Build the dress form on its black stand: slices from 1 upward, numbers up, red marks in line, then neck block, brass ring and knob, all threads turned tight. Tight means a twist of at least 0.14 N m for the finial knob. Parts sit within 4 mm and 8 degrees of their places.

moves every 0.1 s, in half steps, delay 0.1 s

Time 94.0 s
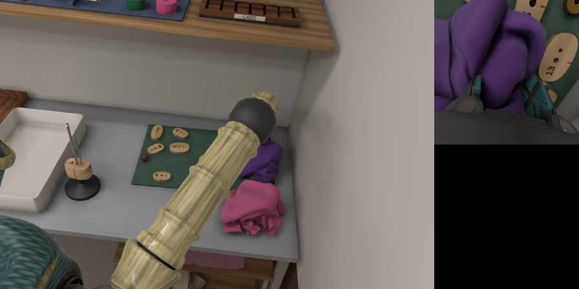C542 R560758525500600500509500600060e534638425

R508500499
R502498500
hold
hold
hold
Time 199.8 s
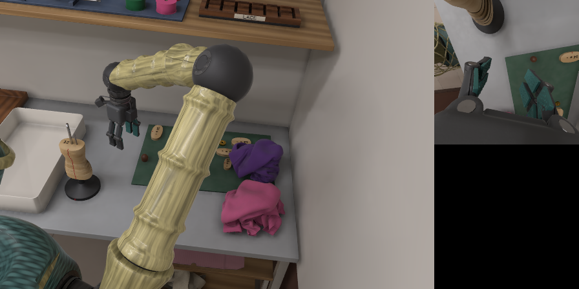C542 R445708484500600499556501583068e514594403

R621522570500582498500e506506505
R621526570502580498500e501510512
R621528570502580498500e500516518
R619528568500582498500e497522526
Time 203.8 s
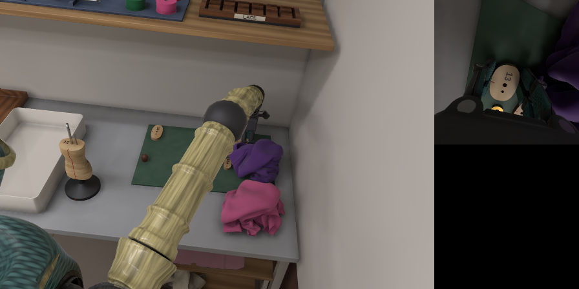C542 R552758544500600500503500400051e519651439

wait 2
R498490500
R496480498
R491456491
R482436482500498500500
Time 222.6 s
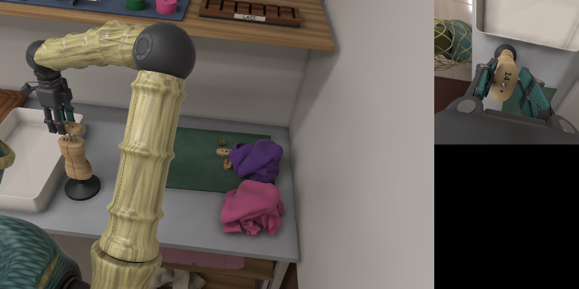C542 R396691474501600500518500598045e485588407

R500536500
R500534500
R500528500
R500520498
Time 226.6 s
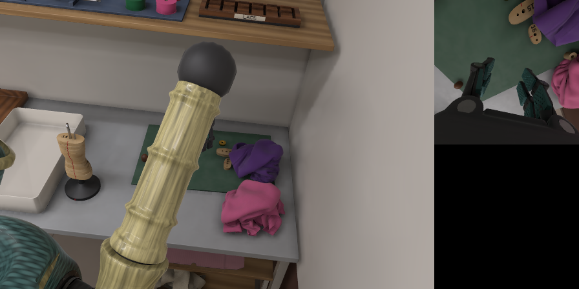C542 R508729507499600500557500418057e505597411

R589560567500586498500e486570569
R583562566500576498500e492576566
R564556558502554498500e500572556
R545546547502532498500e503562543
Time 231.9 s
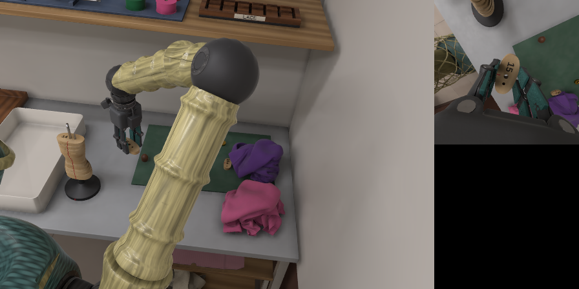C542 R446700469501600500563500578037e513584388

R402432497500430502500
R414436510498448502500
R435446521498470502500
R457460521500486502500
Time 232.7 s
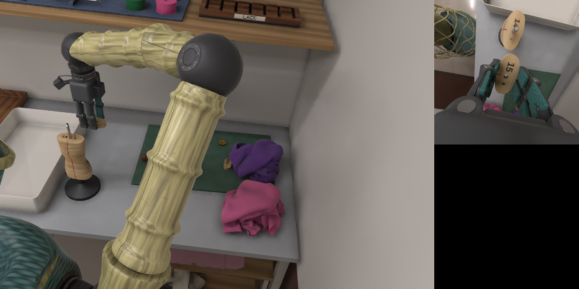C542 R422681471500600500518500598037e507585395

hold
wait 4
R496500500
R488500501
R470500503
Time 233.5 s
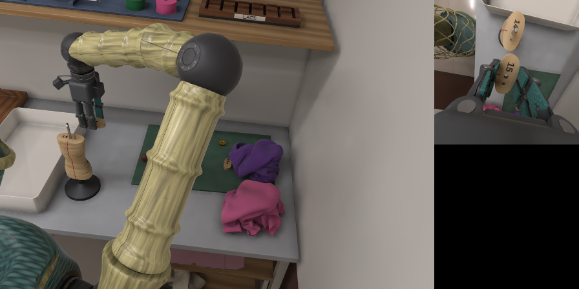C542 R421681471500600500518500598037e506585395

R451500504
R437500507e451500525
R431500508e446502528
R439500507e453502521
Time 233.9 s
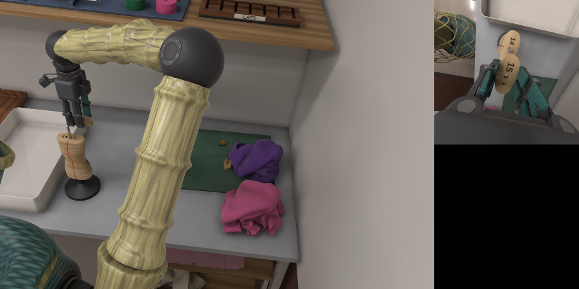C542 R410681473500600499518501598037e498585399

R453500503500500500500e464502514
R472504501
R488510501
R498514500
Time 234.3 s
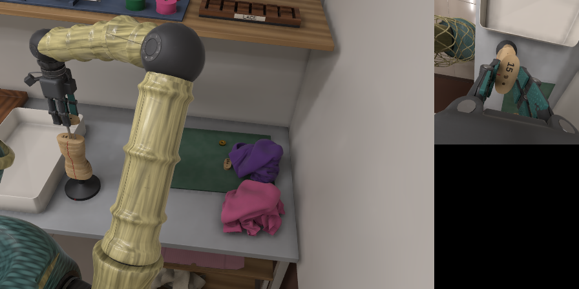C542 R401682474501600499518501598037e490585403

R500514500
R500512500
R498512500
R500510500
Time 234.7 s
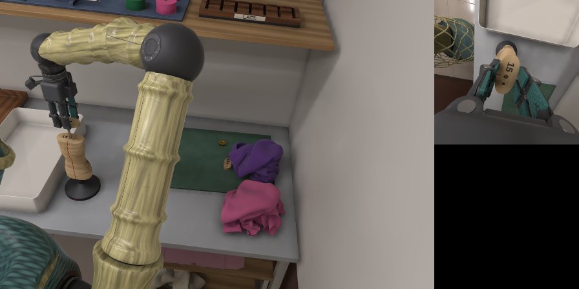C542 R401685474500600499518501598037e489586404

R500508498
hold
R500500500
hold
hold
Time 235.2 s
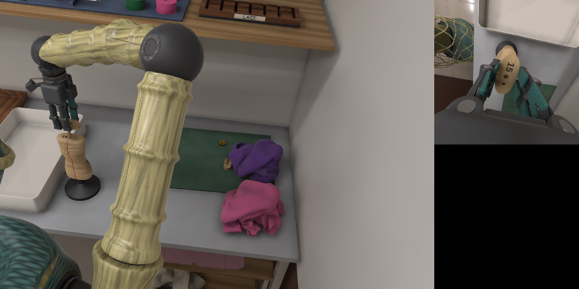C542 R401686474500600499518501598037e489586404

hold
R500504500
R500512500
R500526500
R502536500
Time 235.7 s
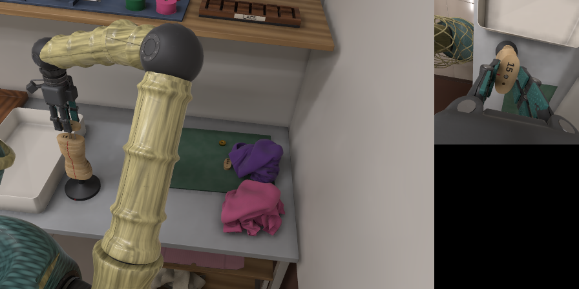C542 R401688474500600499518501598037e489586405

R500540500
R500538500e498512516
R500530500
R500522500
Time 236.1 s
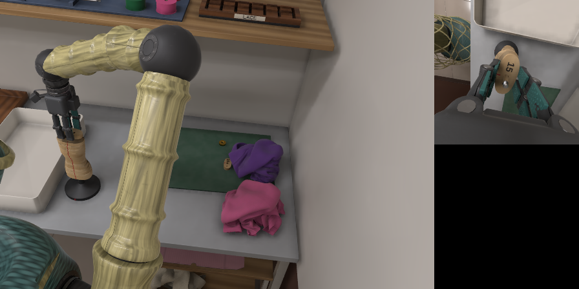C542 R401697474501600499518501598037e488589408

R500514500
R500510500
hold
hold
R500504500500500500512
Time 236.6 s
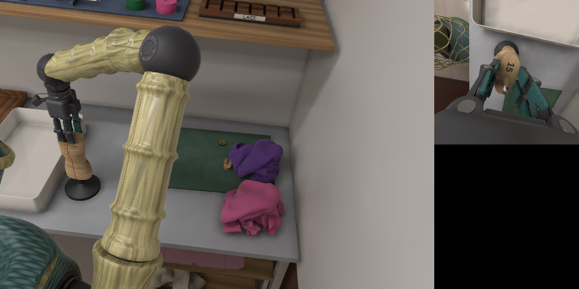C542 R401700474500600499518501598037e488590409

hold
hold
hold
hold
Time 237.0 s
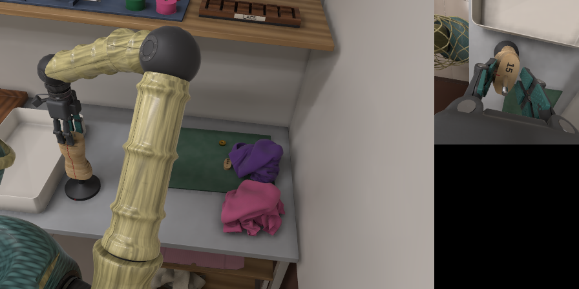C542 R401700474500600499518501598049e488590409

hold
R502498498
R508496497
R525494495
R547490493
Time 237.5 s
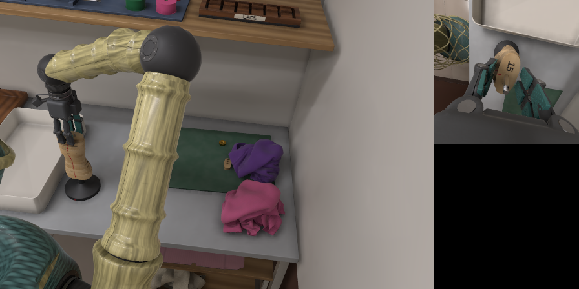C542 R402700473500600499518501598049e488589409

R573486494
R597488497e580500469
R612496505500506500500e586506468
R617504515500512500500e578510471
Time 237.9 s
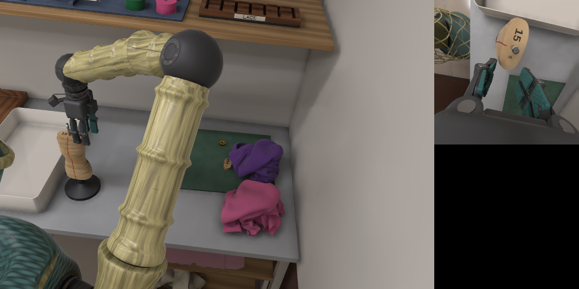C542 R417697472500600499518501598049e501589403

R618512526500522498500e567510473
R615520531500532498500e553510480
R613528537500540498500e542510485
R612532541500546498500
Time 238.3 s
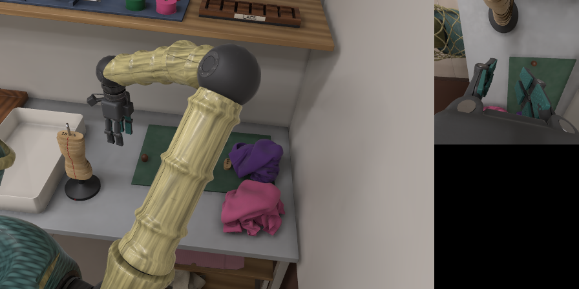C542 R443700477500600500533500594049e517591397

R612534543500548500500
R612536545500548500500
R611540547500548498500e523520507
R609544549500548498500e521524512
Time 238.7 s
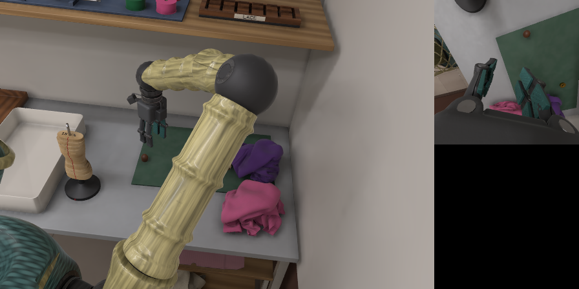C542 R468707486499600499564501577049e524594395

R607546549500548498500e518524516
R605546548502546498500e516526520
R603550548502546498500e513530526
R603554548500548498500e511534529
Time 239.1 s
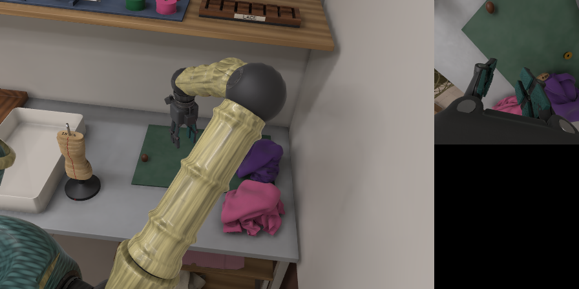C542 R492717496499600499587501549049e530600398

R603558548500548498500e510540533
R599560548502546498500e510542535
R595562547502544498500e510548539
R590566544500540498500e509552541
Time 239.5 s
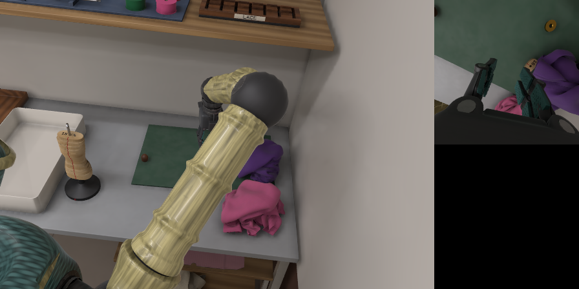C542 R515730506499600499599501515049e533609405

R574568537500532498500e510554539
R551562528502520498500
R530546518
R511526507502502498500
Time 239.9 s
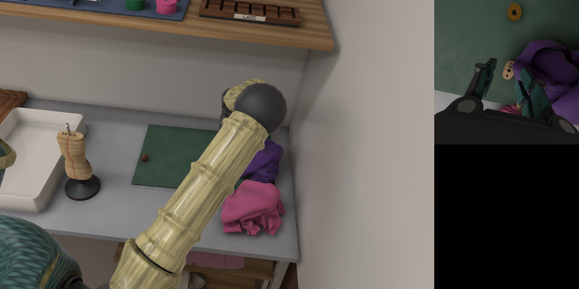C542 R532744514499600499600501492049e536621413

R500512502
R498504502
hold
hold
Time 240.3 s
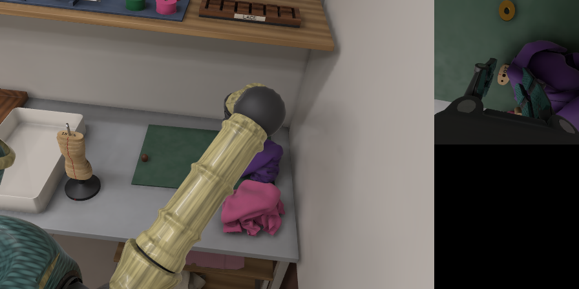C542 R534748515500600500600500491049e536623415

hold
R498500500500502500492
R498506500
R500520500
R500530500
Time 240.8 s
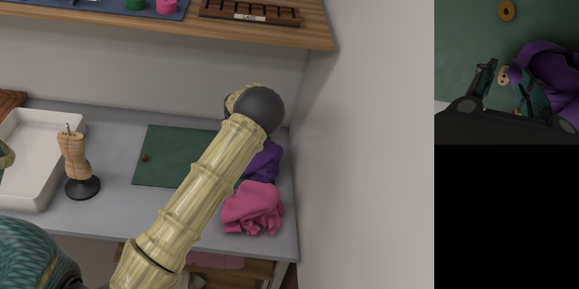C542 R533749515500600500599500490041e535624416

R498534500500502500500
R498532500
R498522500
R500510500
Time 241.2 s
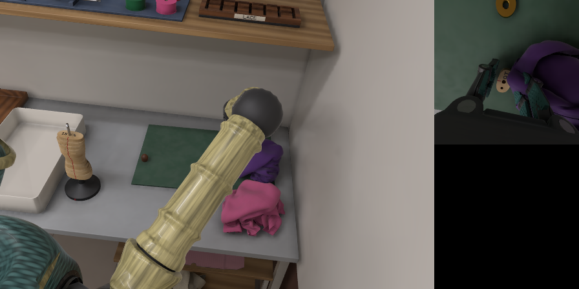C542 R533756515500600500599500489041e535627418

hold
hold
hold
R498500500500500500480
hold
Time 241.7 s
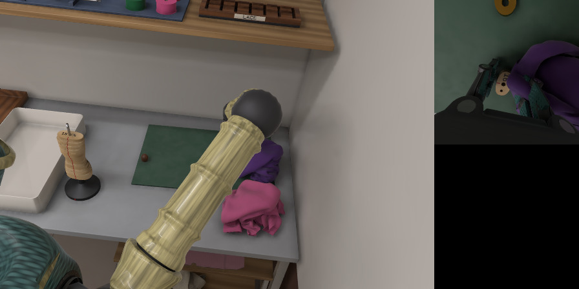C542 R534758515500600500599500489041e535628419

hold
hold
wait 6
R500494498
R498486498
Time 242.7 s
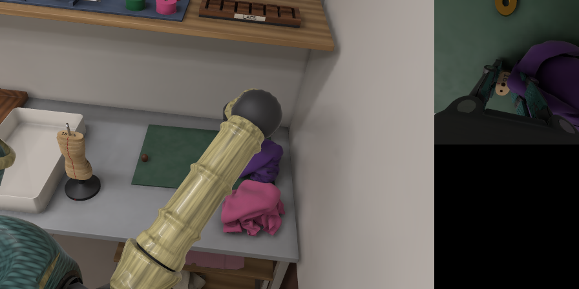C542 R533758515500600500599500489029e535628419

R491470495
R475450487e494466479
R453434474500494500500e489448471
R430426462500486500500e482436464
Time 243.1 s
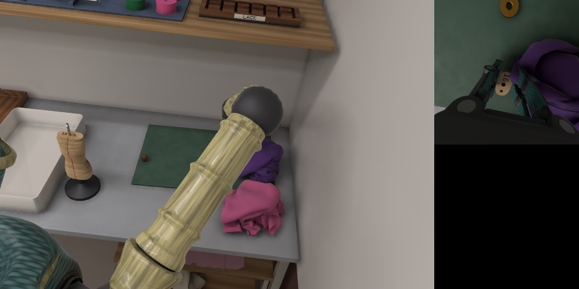C542 R531752514500600500599500489029e535623416

R410424456498478500500e478434461
R399430452498466500500e478440463
R391434449498456500500e478444463
R391440449498454500500e482454466
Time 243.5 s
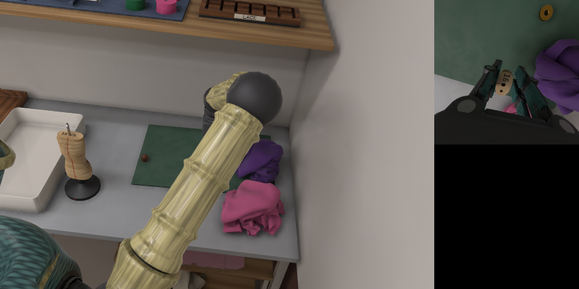C542 R513736505500600500600500506029e530609408

R389442449498452500500e484458468
R387444449498452502500
R385444451498452502500
R385444451498452502500
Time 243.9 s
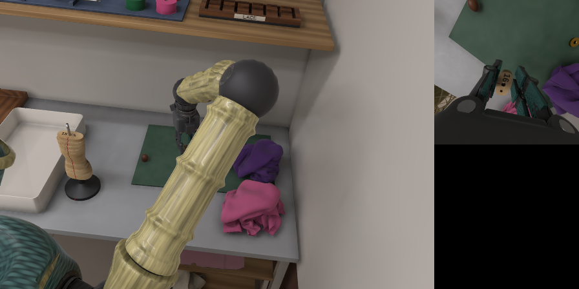C542 R489723494501600500591499541029e525599400

R385444453498452502500e482476484
R386446455498452502500e481482488
R386446457498452500500e477484493
R382442458500450500500
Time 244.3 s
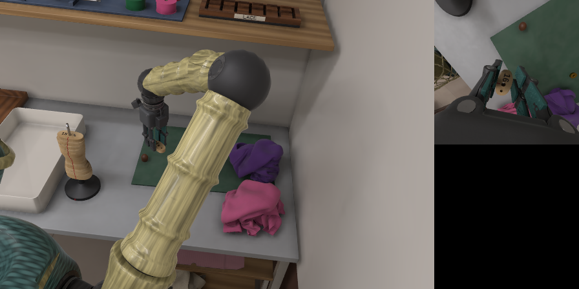C542 R464711483501600500571500570029e519592396

R384438463500450502500
R385438467498452502500
R388438473498454502500e466492512
R390436479498460502500e464494516
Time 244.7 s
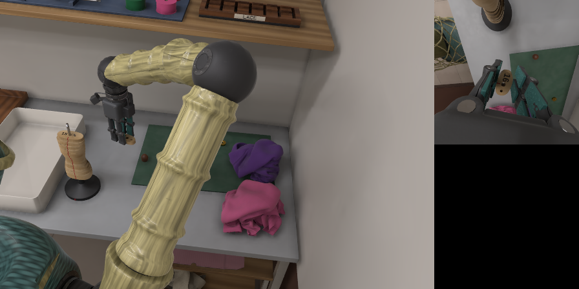C542 R439698475501600500541499591029e512588395

R401438487498470502500e458494515
R420446495500482502500e458492511
R443462502500492502500e469494509
R468478502e481498506
